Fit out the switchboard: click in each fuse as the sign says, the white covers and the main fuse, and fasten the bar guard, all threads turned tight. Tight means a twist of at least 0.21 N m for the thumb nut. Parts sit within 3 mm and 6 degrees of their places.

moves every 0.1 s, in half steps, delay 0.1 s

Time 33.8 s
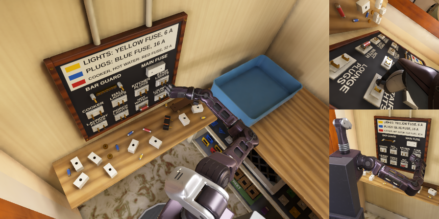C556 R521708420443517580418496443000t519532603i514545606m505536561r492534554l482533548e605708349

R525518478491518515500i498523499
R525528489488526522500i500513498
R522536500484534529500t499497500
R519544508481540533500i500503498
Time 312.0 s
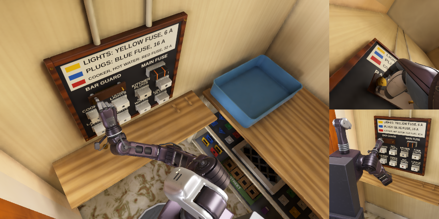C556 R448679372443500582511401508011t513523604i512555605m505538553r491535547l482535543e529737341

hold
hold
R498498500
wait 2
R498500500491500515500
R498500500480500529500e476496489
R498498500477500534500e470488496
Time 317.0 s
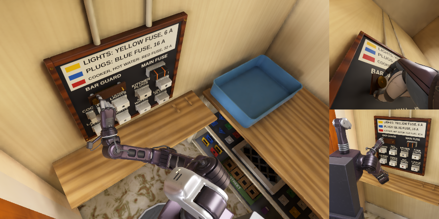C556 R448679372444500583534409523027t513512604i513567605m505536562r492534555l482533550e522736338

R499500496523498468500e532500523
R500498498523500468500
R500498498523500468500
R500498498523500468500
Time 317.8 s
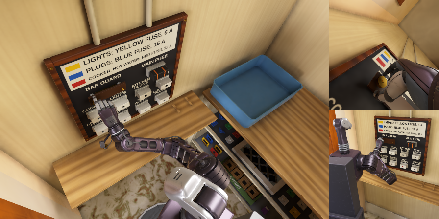C556 R448679372444500583488401492027t513512604i513567605m505536562r492534555l482533550e535733350

R500498498523498468500
R500498498523498468500
R498500498523500468500
R499498496523500468500
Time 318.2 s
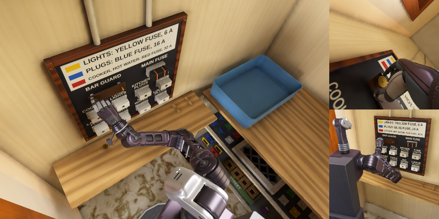C556 R448679372444500583466409476027t513512604i513567605m505536562r492534555l482533550e541727358

R499498496521500467500
R500500498521500467500
R500500498523500468500
R500498498523500468500e521442537
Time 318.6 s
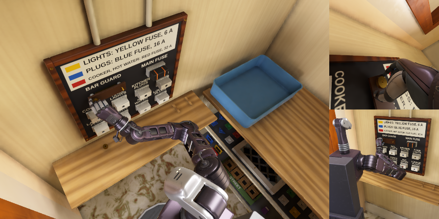C556 R448679372444500583446424463027t513512604i513567605m505536562r492534555l482533550e545719365

R498498498523500468500
R498498498521500467500
R499500496518498473500
R501498496514498478500
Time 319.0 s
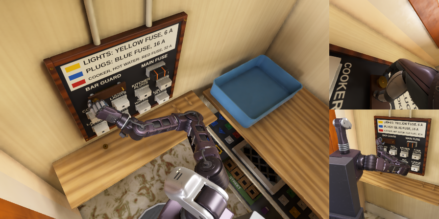C556 R448679372444500583431445453027t513512604i513567605m505536562r492534555l482533550e549708371

R500498498509500485500
R500498498505500493500
R498500498503500496500
hold
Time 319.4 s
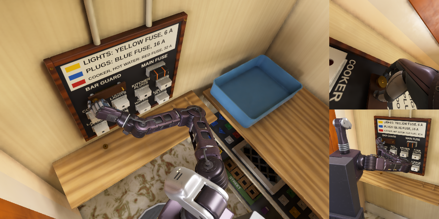C556 R448679372444500583425457449027t513512604i513567605m505536562r492534555l482533550e550703373

hold
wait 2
R501498496t500505500i500495500
hold
R501498496
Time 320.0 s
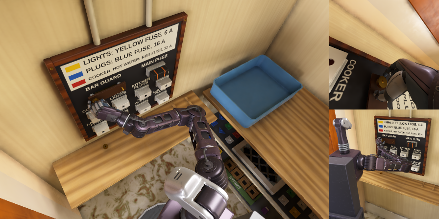C556 R448679372444500583425458449024t513514604i513565605m505536562r492534555l482533550e550702374

Rt500504500i500496500
Rt500503500i500496500
Rt500503500
Rt500504500i500496500
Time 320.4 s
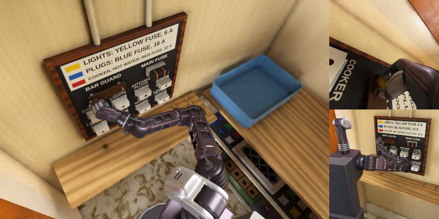C556 R448679372444500583425458449017t513518604i513560605m505536562r492534555l482533550e550702374

Ri500496500
Rt500504500
Rt500504500i500501500
Rt501512497i502488497m500500499r500500499
Rt502524491i504475490m500500498r500500498l500500498
Rt503533484i506465483m500500497r500500497l501500498
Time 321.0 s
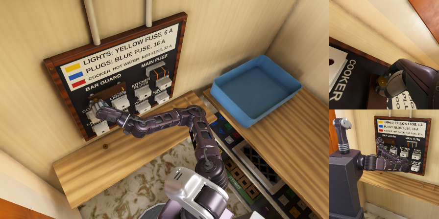C556 R448679372444500583425458449011t513523604i513558605m505536562r492534555l482533550e550702374

Rt503532485m500500497
Rt503533484m500500497r500500498l501501498
Rm500500497r500500498
Rr500500498l500500498
R499500496m500500497r500500498l500500498
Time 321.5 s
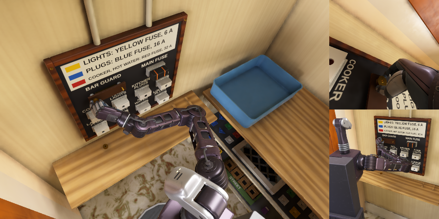C556 R448679372444500583425458449010t514524604i513556605m506536557r492534551l482534546e550702374

hold
Rm500500497r500500498l500500498
R499500496495500505500
R499500496489500514500
R499502496484500521500m500501499r500501499l500501499
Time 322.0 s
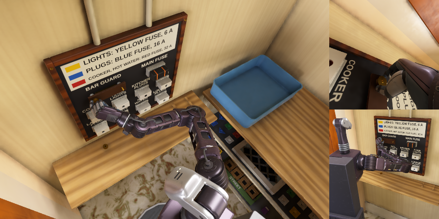C556 R448679372444500583426454450010t513524604i513556605m506536554r492533549l482534544e550703373

R499500496483500525500
R499500496486500520500
R499500496494500511500
Rm500501500r500501499l500501499
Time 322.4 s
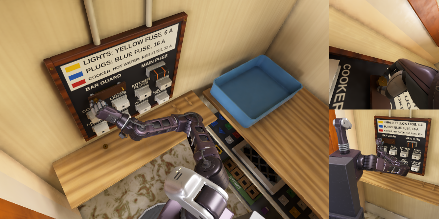C556 R448679372443501582434439456010t509524604i513556605m506537553r492534548l482535543e548711370

R501498496
Rt509532484
hold
hold
R501498494
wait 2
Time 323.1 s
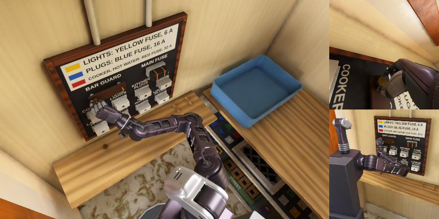C556 R448679372443500583435439456010t510524604i514556605m506538553r492535547l482536542e548711369

R501498494491500515500
R501496494481500527500t509533484r499501500e488538477
R501498494477500532500
R503498494479500533500
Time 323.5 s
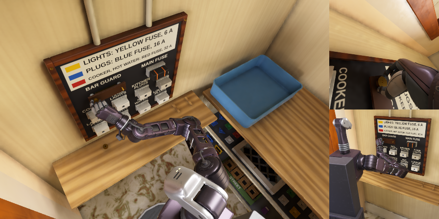C556 R448679372443501582442428461010t509524604i514555605m506538553r492536547l482536542e547715367

R503498494486502522500t512534483
R501498494494502509500
hold
hold
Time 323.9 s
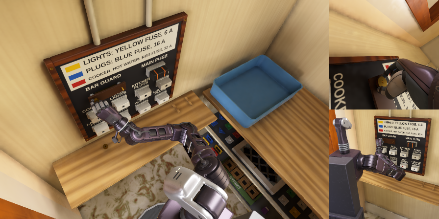C556 R448679372444501583451419468010t509524604i514555605m506538553r491536547l482536542e544722363

R503498494492500511500
R503498494486500522500e488526479
R503498494482500527500
R503498494482500527500t513534483i505469484
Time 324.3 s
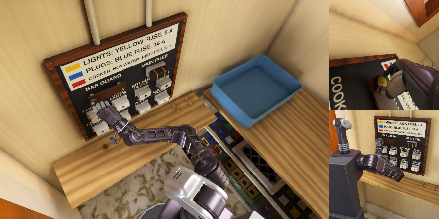C556 R448679372443501582459413473010t510524604i514555605m506538553r491536547l482536542e543724361

R501498494488500518500
hold
hold
R503498496492502511500
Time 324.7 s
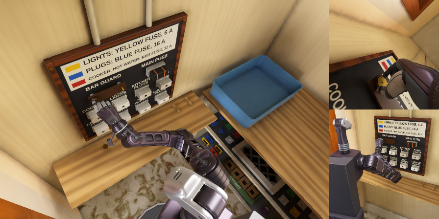C556 R448679372443501582468408479011t511523604i513555605m506538553r491536547l482536542e540728357

R503498496488502520500
R501498494491500517500
hold
Rt513535482i506470485
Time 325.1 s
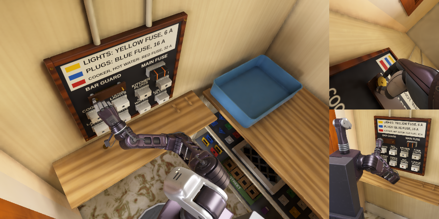C556 R448679372443500582476404484011t511523604i513555605m506538553r491536547l482536542e538731353

hold
hold
Rt507519494i502483495
Rt499500500i501500500
R499498494t499498500i500502500
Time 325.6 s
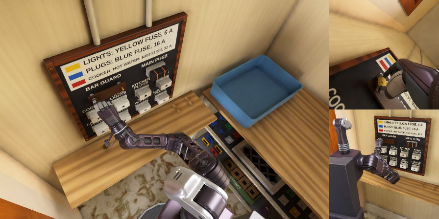C556 R448679372443500582476404484011t512523604i513556605m506538553r491536547l482536542e538731353

R501498494t500496500i500504500
R507500487t502489499i500511500m500499502r500500501l500500501
R512502480498500500500t503482499i500517500m500499505r500499504l501498503
R516510469499498494500t502486500i500512500r500499503l500499503
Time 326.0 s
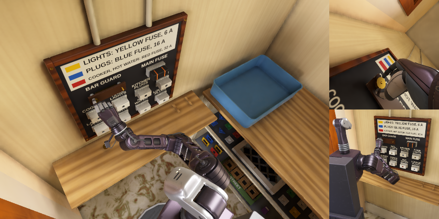C556 R449679370443500582477404484022t511515604i513563605m506538554r491536548l481535543e538731353

R519522463499496485500t501493500m500500505r500498505l501498505e526504503
R517544465499494475500t500500501m500500505r500500503l500499502e539500510
R512564470499490465500r500501503l500500501e546494513
R505582474497484455500t500501500r500500502l500500501e553486521
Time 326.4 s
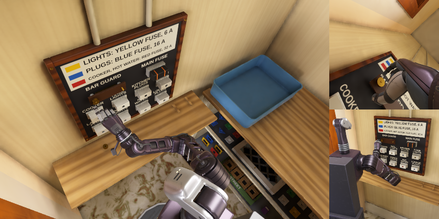C556 R452686363441509580465408484037t513505604i513572605m506537560r491534553l482533547e543732353

R500594480496480448500m500500501e553474531
R499600484494478446500e548464536
R498602487495476444500r500500501l500500501e539458538
R496600491493474444500r500500501l500500501e529452538
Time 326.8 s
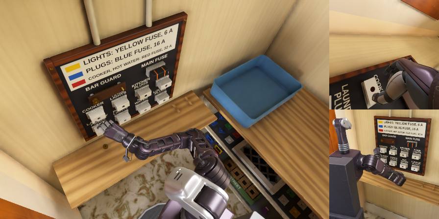C556 R452706359438533571437425480036t513506604i513572605m506537562r491534554l482533548e553728358

R493602495493474444500e517448538
R490602500492472446500l501500501e505446538
R489604504492470446500
R488606510492470446500
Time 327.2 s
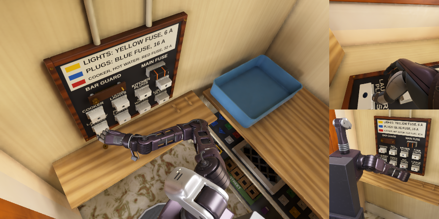C556 R451729359444560557417453468036t513506604i513572605m506537562r491534555l482533549e557718366

R486608511492470446500
R481612515495472444500
R480610517496472446500
R483596513498478459500
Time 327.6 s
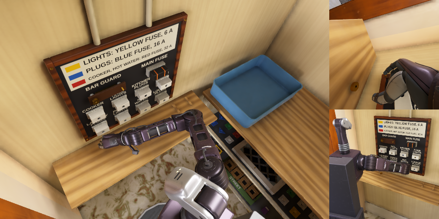C556 R448752361461581545414485452036t513506604i513572605m506537562r491534555l482533549e549708371

R488576508499484471500
R496548501
R500522498499498494500
R503508496
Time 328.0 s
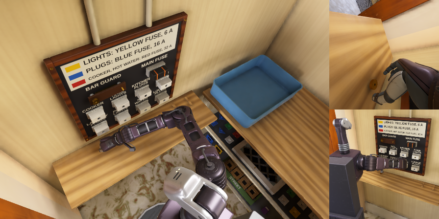C556 R446767364472587541417500444036t513506604i513572605m506537562r491534555l482533549e538703372

hold
hold
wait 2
R496506499t500506500i500494500
R494512501502498500500
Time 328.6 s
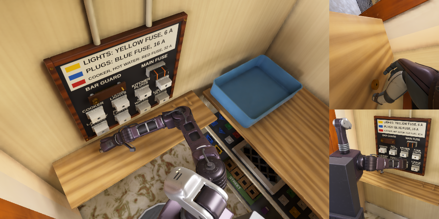C556 R447767363472587541417500444036t513506604i513572605m506537562r491534555l482533549e537703372

R491520504
R491522506502498502500t500504500i500495500
R491522506t500504500i500495500
R493520507
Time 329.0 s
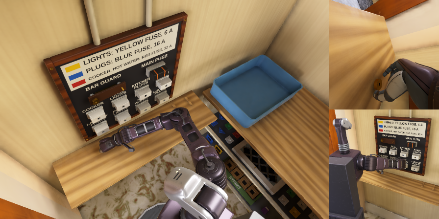C556 R445771365471586541418500443026t513513604i513565605m506537562r491534555l482533549e535705371

R495514505t500504500i500496500
R498508502t500504500i500496500
Ri500496500
Rt500504500i500496500
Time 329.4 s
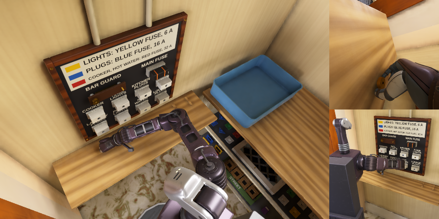C556 R444774366471586541418500443019t513517604i513560605m506537562r491534555l482533549e533706370

Rt500504500i500496500
Ri500496500
Rt500504500i500495500
Rt500504499i500496499
Rt501514497i502487496m500500498r500500498l500500499
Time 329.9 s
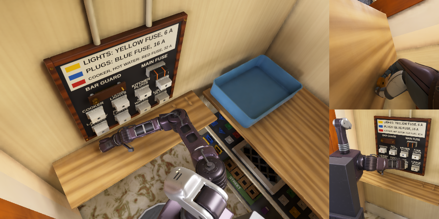C556 R444774366471586541418500443014t513520605i513556606m506537562r491534555l482533549e533706370

Rt502523492i504478491m500500497l500500498
Rt502526491i504476490r500500497
Rt502526490i503475489m500500497l501500498
Rm500500497r500500498l501501498
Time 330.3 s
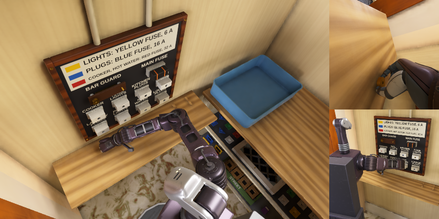C556 R444774366471586541418500443011t512522604i516555605m506537559r491534553l482533548e533706370

Rt504525490r500500498
Rm500500497r500500498l500500498
hold
R500500498m500500498r500500498l500500498
